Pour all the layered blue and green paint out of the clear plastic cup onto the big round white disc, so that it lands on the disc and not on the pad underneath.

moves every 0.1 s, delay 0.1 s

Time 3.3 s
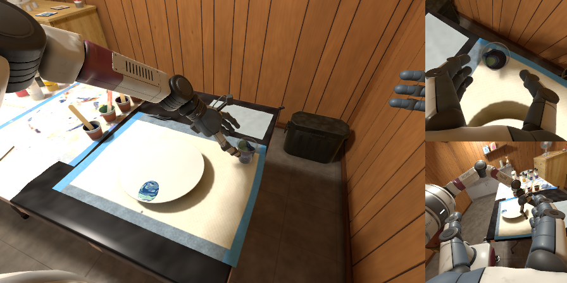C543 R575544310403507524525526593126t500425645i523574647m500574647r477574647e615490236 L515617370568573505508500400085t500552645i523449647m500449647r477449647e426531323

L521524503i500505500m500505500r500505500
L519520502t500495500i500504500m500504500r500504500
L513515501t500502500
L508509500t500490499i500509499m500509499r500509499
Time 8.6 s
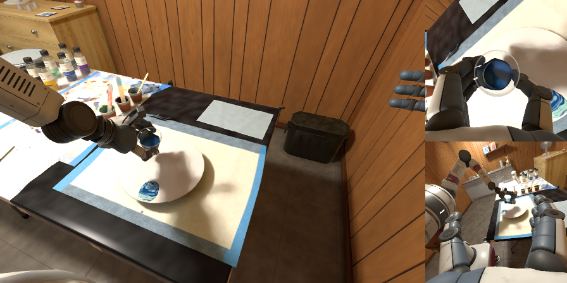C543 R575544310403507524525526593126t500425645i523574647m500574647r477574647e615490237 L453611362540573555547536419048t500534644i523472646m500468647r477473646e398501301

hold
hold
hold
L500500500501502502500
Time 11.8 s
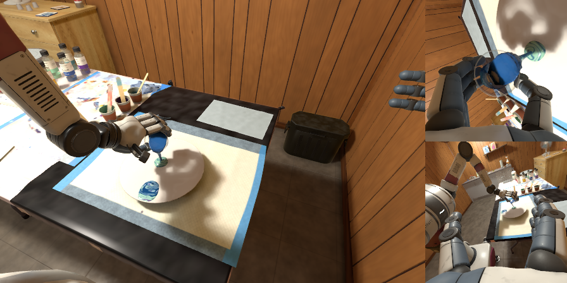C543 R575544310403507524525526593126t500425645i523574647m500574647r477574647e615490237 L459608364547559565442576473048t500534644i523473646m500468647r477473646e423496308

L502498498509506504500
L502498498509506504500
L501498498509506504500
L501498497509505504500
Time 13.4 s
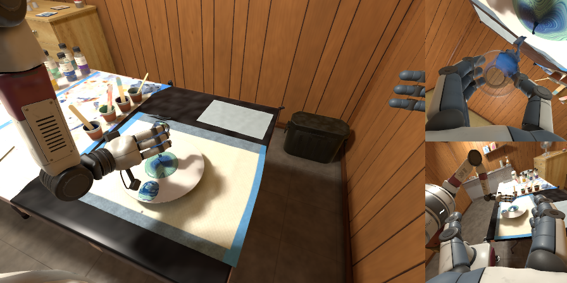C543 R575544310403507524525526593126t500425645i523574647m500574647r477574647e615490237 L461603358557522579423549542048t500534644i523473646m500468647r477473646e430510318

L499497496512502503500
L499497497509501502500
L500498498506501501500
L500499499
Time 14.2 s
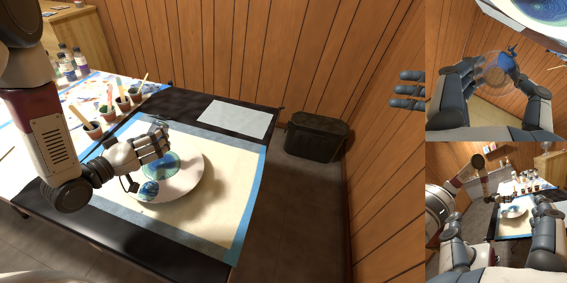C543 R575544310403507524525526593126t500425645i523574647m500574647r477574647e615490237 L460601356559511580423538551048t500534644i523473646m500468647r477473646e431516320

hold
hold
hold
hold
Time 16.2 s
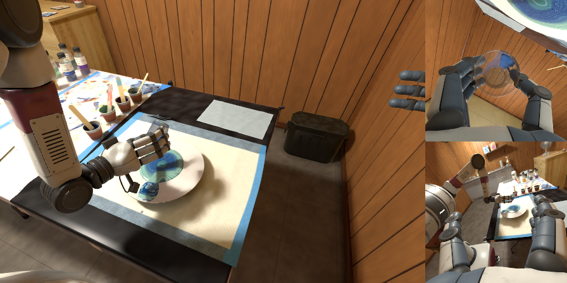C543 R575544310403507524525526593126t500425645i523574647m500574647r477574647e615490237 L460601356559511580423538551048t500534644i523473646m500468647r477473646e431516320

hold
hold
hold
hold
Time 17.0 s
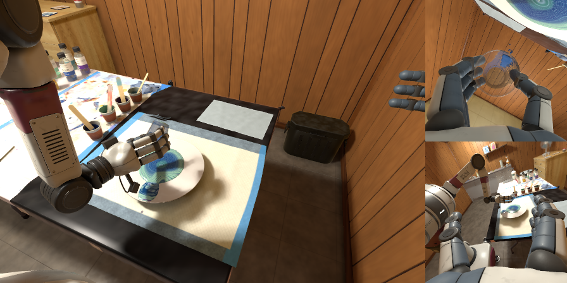C543 R575544310403507524525526593126t500425645i523574647m500574647r477574647e615490237 L460601356559511580423538551048t500534644i523473646m500468647r477473646e431516320

hold
hold
hold
hold
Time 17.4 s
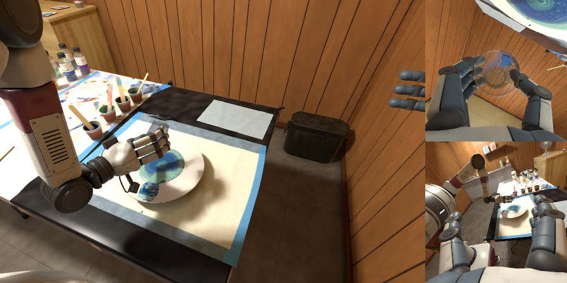C543 R575544310403507524525526593126t500425645i523574647m500574647r477574647e615490237 L460601356559511580423538551048t500534644i523473646m500468647r477473646e431516320

hold
hold
hold
hold
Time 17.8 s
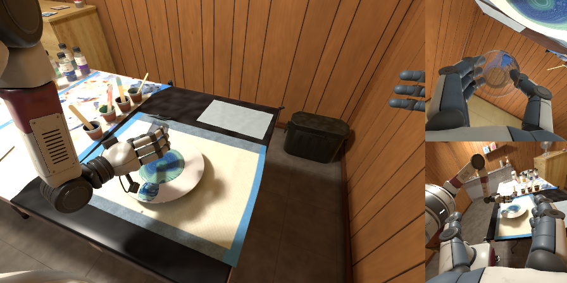C543 R575544310403507524525526593126t500425645i523574647m500574647r477574647e615490237 L460601356559511580423538551048t500534644i523473646m500468647r477473646e431516320

hold
hold
hold
hold
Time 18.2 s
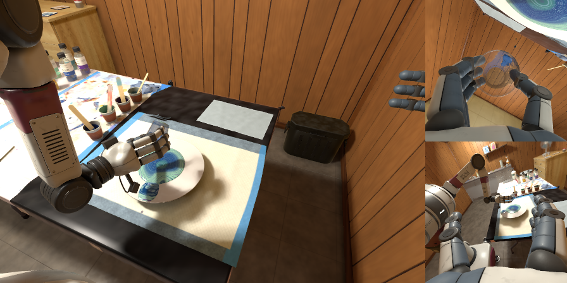C543 R575544310403507524525526593126t500425645i523574647m500574647r477574647e615490237 L460601356559511580423538551048t500534644i523473646m500468647r477473646e431516320

hold
hold
hold
hold
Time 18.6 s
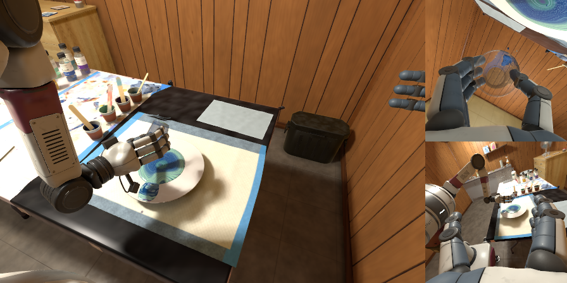C543 R575544310403507524525526593126t500425645i523574647m500574647r477574647e615490237 L460601356559511580423538551048t500534644i523473646m500468647r477473646e431516320

hold
hold
hold
hold
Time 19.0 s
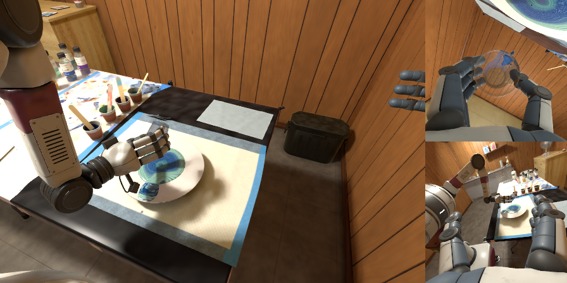C543 R575544310403507524525526593126t500425645i523574647m500574647r477574647e615490237 L460601356559511580423538551048t500534644i523473646m500468647r477473646e431516320

hold
hold
hold
hold
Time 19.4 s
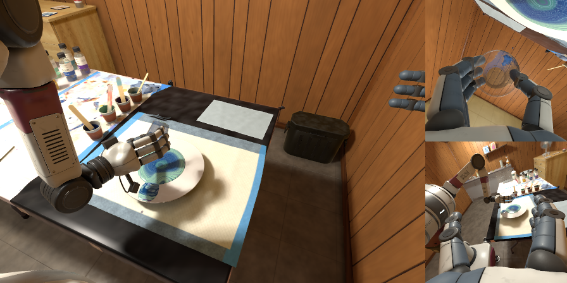C543 R575544310403507524525526593126t500425645i523574647m500574647r477574647e615490237 L460601356559511580423538551048t500534644i523473646m500468647r477473646e431516320

hold
hold
hold
hold
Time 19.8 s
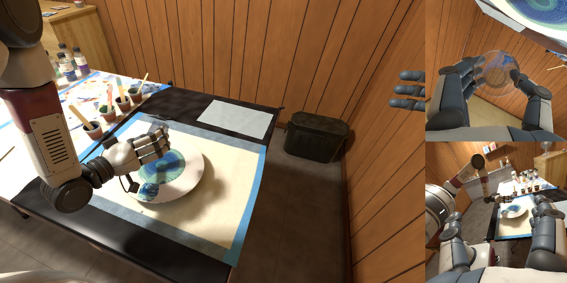C543 R575544310403507524525526593126t500425645i523574647m500574647r477574647e615490237 L460601356559511580423538551048t500534644i523473646m500468647r477473646e431516320

hold
hold
hold
hold
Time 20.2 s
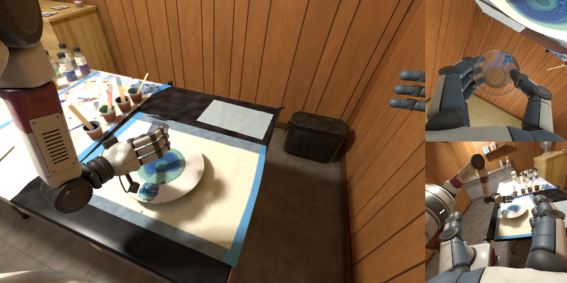C543 R575544310403507524525526593126t500425645i523574647m500574647r477574647e615490237 L460601356559511580423538551048t500534644i523473646m500468647r477473646e431516320

hold
hold
hold
hold
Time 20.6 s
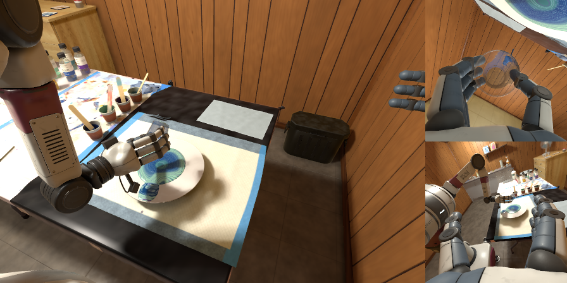C543 R575544310403507524525526593126t500425645i523574647m500574647r477574647e615490237 L460601356559511580423538551048t500534644i523473646m500468647r477473646e431516320

hold
hold
hold
hold
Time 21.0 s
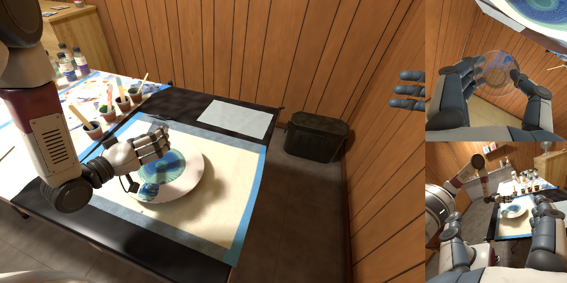C543 R575544310403507524525526593126t500425645i523574647m500574647r477574647e615490237 L460601356559511580423538551048t500534644i523473646m500468647r477473646e431516320

hold
hold
hold
hold
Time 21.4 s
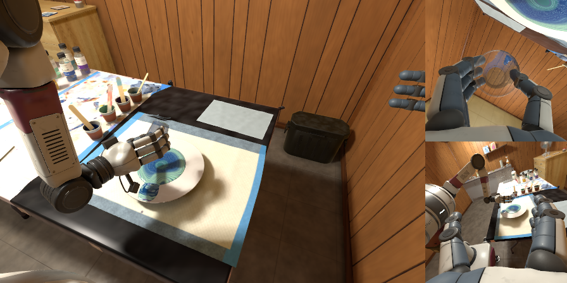C543 R575544310403507524525526593126t500425645i523574647m500574647r477574647e615490237 L460601356559511580423538551048t500534644i523473646m500468647r477473646e431516320

L500501501497499500500
L500503503493499499500
L501504504488498497500
L501504505484498495500
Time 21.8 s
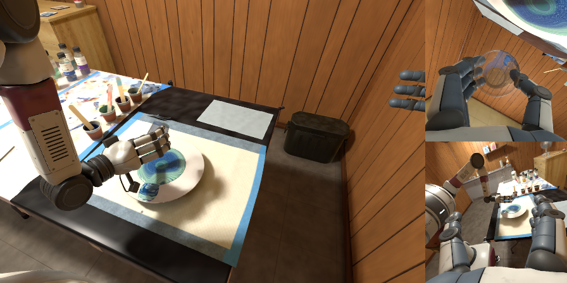C543 R575544310403507524525526593126t500425645i523574647m500574647r477574647e615490237 L460602357558516580423542548048t500534644i523473646m500468647r477473646e431515320

L501503506482497494500
L500502507482496494500
L500501506482495494500
L500502506482494494500
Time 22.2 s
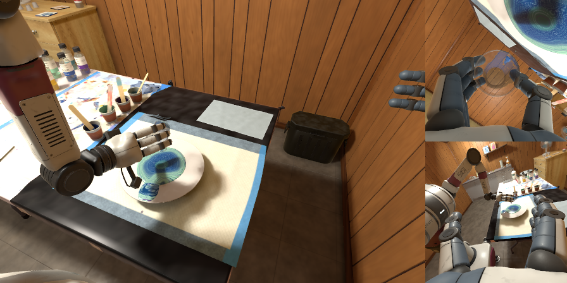C543 R575544310403507524525526593126t500425645i523574647m500574647r477574647e615490237 L461604359556531577425559531048t500534644i523473646m500468647r477473646e430508317

L499502506482494494500
L499503506482493494500
L498503506483492494500
L498503505484492493500
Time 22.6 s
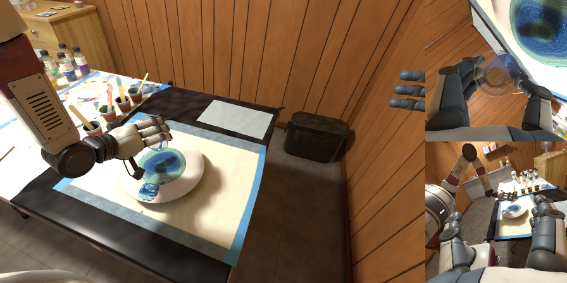C543 R575544310403507524525526593126t500425645i523574647m500574647r477574647e615490237 L460605362552545572430571507048t500534644i523473646m500468647r477473646e429501313

L498503504484492493500
L498503504484491493500e487491492
L497504504484490493500
L497504503485490493500
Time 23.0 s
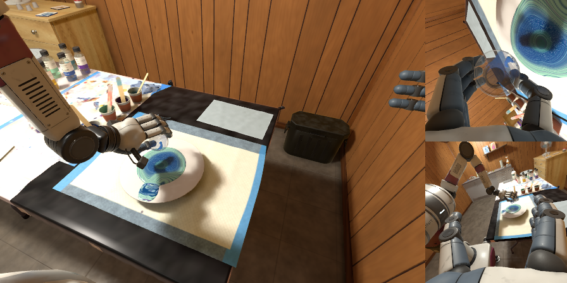C543 R575544310403507524525526593126t500425645i523574647m500574647r477574647e615490237 L459607364548556567438576481048t500534644i523473646m500468647r477473646e426497310

L497504503486489493500
L497504503486489492500
L497504502486488492500
L496504501487488492500
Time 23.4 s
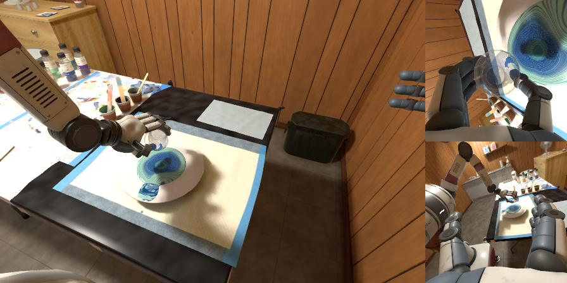C543 R575544310403507524525526593126t500425645i523574647m500574647r477574647e615490237 L458609365545564562452576456048t500534644i523473646m500468647r477473646e420496308

L496503501488488492500
L496503500488487492500
L496502500489487491500
L496502500489487491500
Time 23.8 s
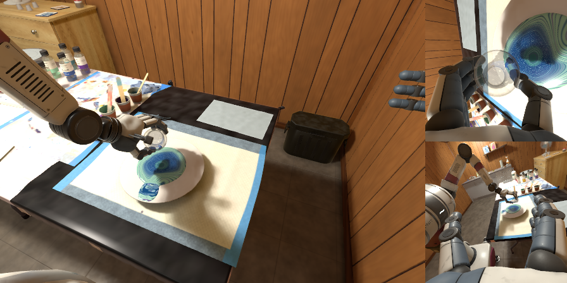C543 R575544310403507524525526593126t500425645i523574647m500574647r477574647e615490237 L456611365542570558471571435048t500534644i523473646m500468647r477473646e414496306

L496501499490486491500
L497500498490486491500
L497500498491486490500
L497500499491486490500
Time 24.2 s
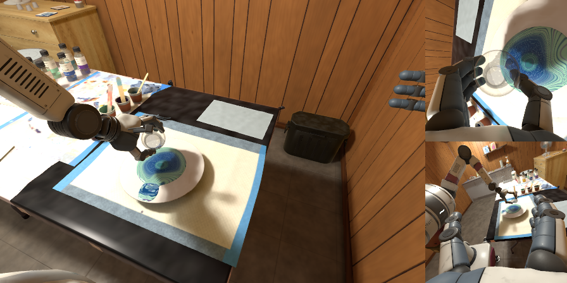C543 R575544310403507524525526593126t500425645i523574647m500574647r477574647e615490237 L455611364540573556495562422048t500534644i523473646m500468647r477473646e409498304

L497500498492486489500
L498500498492486489500
L498501497492486489500
L498500497492486490500
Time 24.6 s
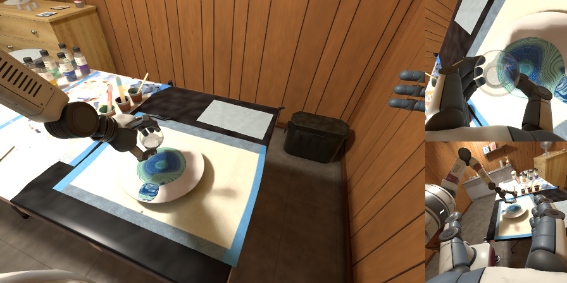C543 R575544310403507524525526593126t500425645i523574647m500574647r477574647e615490237 L454611363540573555521551417048t500534644i523473646m500468647r477473646e403500303

L499500497492486490500
L501500498492486489500
L510500499492486489500
L522500502492486489500
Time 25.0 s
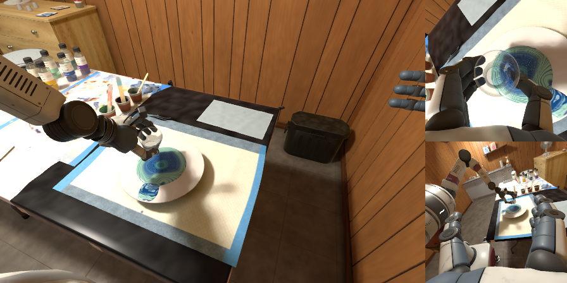C543 R575544310403507524525526593126t500425645i523574647m500574647r477574647e615490237 L454611362540573555546536419048t500534644i523473646m500468647r477473646e399501301

L535499504491488488500
L542498506490492487500
L548497507489498488500
L552497507490504490500
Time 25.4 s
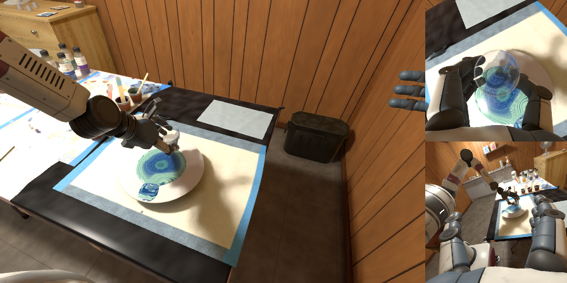C543 R575544310403507524525526593126t500425645i523574647m500574647r477574647e615490237 L469611364545573551562515423048t500534644i523473646m500468647r477473646e405503306

L553498507492511493500
L551499507494516495500
L546500507497519497500
L543501507499520499500
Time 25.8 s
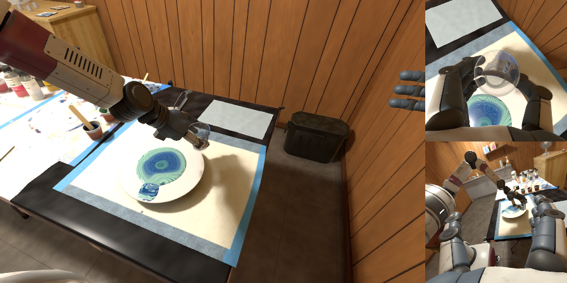C543 R575544310403507524525526593126t500425645i523574647m500574647r477574647e615490236 L491610367559574534549500413048t500534644i523473646m500468647r477473646e411509313

L543503507500520500500
L545506507501520499500
L547512507501519499500
L546519507500516500500
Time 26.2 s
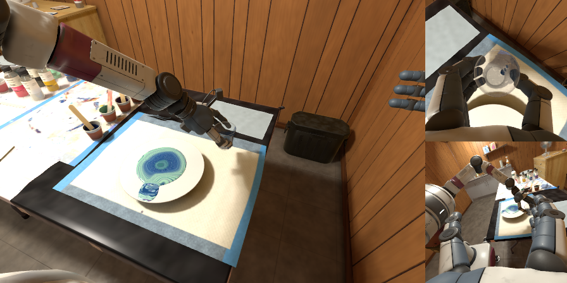C543 R575544310403507524525526593126t500425645i523574647m500574647r477574647e615490237 L510612369566573515522500403048t500534644i523473646m500468647r477473646e420520320

L538526506500511500500
L527530504501506499500
L515529502501502499500
L507524501
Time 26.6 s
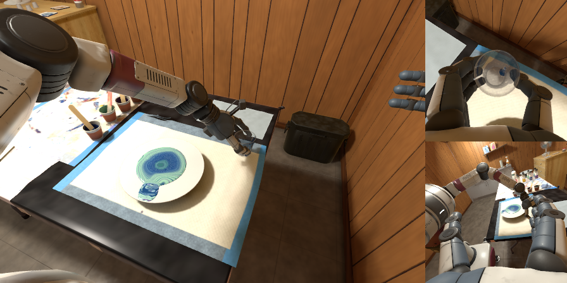C543 R575544310403507524525526593126t500425645i523574647m500574647r477574647e615490236 L525623371568573505508500400048t500534644i523473646m500468647r477473646e433535325

L503517500
L501511500
hold
hold
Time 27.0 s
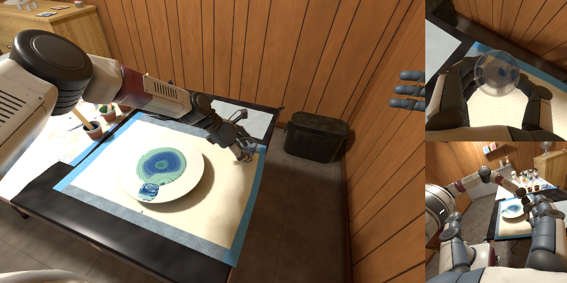C543 R575544310403507524525526593126t500425645i523574647m500574647r477574647e615490236 L526629371568573506508500400048t500534644i523473646m500468647r477473646e436542326

L499501500
L499501500
hold
hold
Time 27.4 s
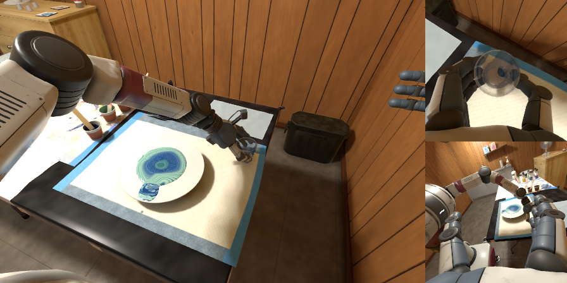C543 R575544310403507524525526593126t500425645i523574647m500574647r477574647e615490237 L526630372568573506508500400048t500534644i523473646m500468647r477473646e436542326

Lt500496500i500502500m500502500r500502500
Lt500501500i500501500m500501500r500501500
Lt500502500i500498500m500498500r500498500
Lt500503500i500497500m500497500r500497500
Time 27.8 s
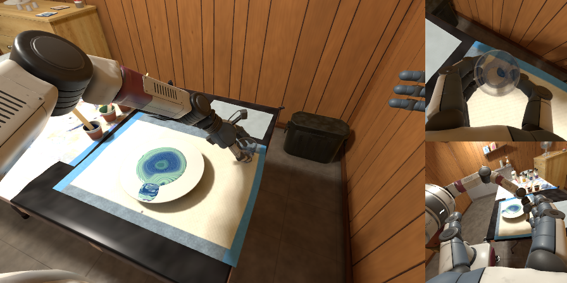C543 R575544310403507524525526593126t500425645i523574647m500574647r477574647e615490237 L526630372568573506508500400050t500535645i523472646m500468647r477473646e436542326

Lt500503500i500496500m500496500r500496500
Lt500507500i500489500m500492500r500489500
Lt500515500i500482500m500485500r500481500
Lt500520500i500477500m500480500r500476500
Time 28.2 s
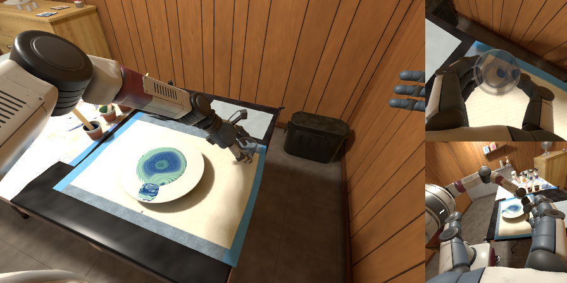C543 R575544310403507524525526593126t500425645i523574647m500574647r477574647e615490237 L526630371568573506508500400061t500540645i523464647m500461647r477465646e436542326

Lt500515500m500485500
hold
Lt500504500
hold
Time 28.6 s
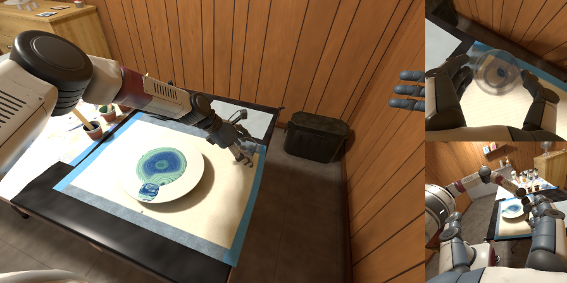C543 R575544310403507524525526593126t500425645i523574647m500574647r477574647e615490237 L526630372568573506508500400094t500556645i523445647m500444647r477445647e436542326

hold
hold
hold
hold
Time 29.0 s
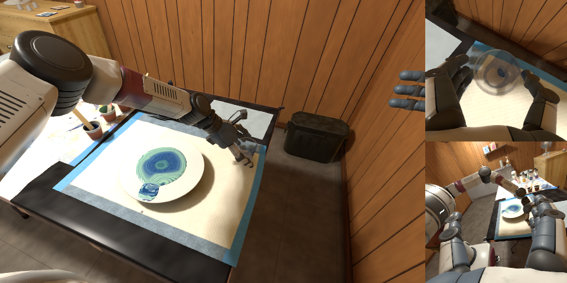C543 R575544310403507524525526593126t500425645i523574647m500574647r477574647e615490237 L526630372568573506508500400095t500557645i523445647m500444647r477444646e436542326

hold
hold
hold
hold
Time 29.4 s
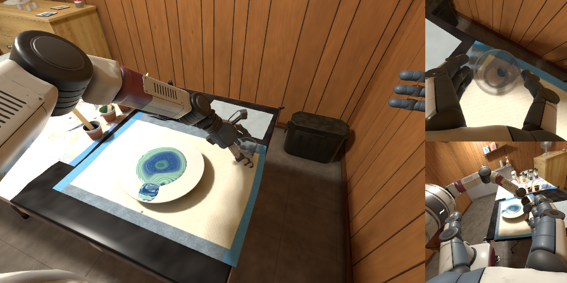C543 R575544310403507524525526593126t500425645i523574647m500574647r477574647e615490237 L526630372568573506508500400096t500557645i523445647m500444647r477444646e436542326

L499498500
L496496500
L491491499
L486484499
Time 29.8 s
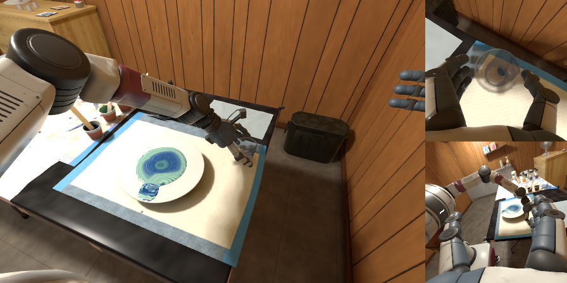C543 R575544310403507524525526593126t500425645i523574647m500574647r477574647e615490237 L524628371568573506509500400096t500557645i523445647m500444647r477444646e435541325

L480477498
L474472498
L471470498
L472469498
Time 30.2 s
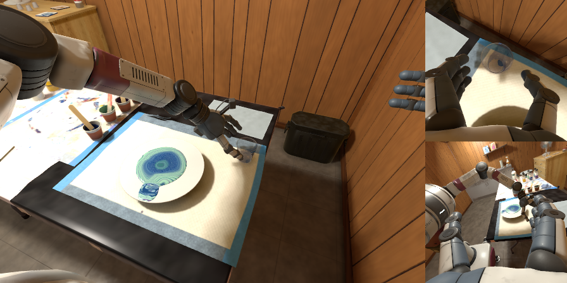C543 R575544310403507524525526593126t500425645i523574647m500574647r477574647e615490237 L515618371568573506509501400096t500557645i523445647m500444647r477444646e427533324

L477475498e476482491
L484483498e483490494
L491491499
hold
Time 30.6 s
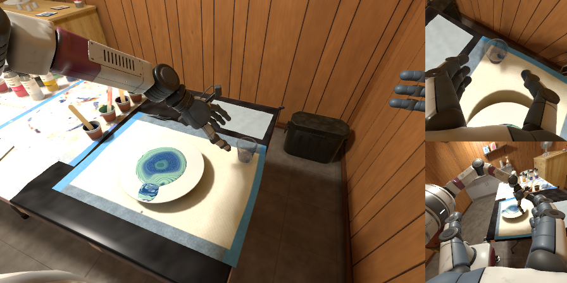C543 R575544310403507524525526593126t500425645i523574647m500574647r477574647e615490236 L507609369568573506509500400096t500557645i523445647m500444647r477444646e417525320

hold
hold
hold
hold
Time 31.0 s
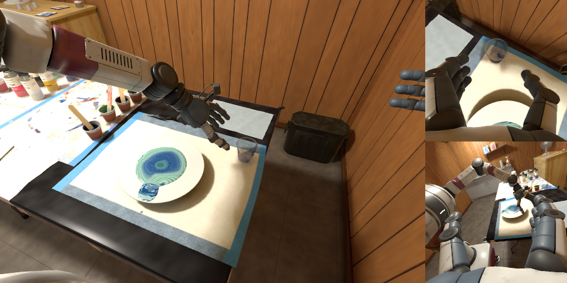C543 R575544310403507524525526593126t500425645i523574647m500574647r477574647e615490236 L506608369568573506508500400096t500557645i523445647m500444647r477444646e416525320

hold
hold
hold
hold
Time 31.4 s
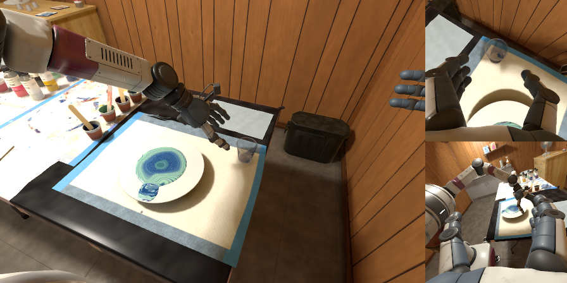C543 R575544310403507524525526593126t500425645i523574647m500574647r477574647e615490236 L506608370568573506508500400096t500557645i523445647m500444647r477444646e417525320

hold
hold
hold
hold
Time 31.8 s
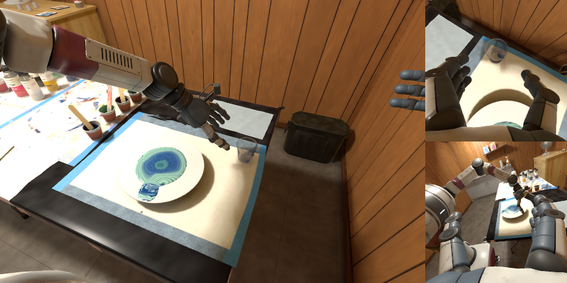C543 R575544310403507524525526593126t500425645i523574647m500574647r477574647e615490236 L506608370568573506508500400096t500557645i523445647m500444647r477444646e417525320

hold
hold
hold
hold
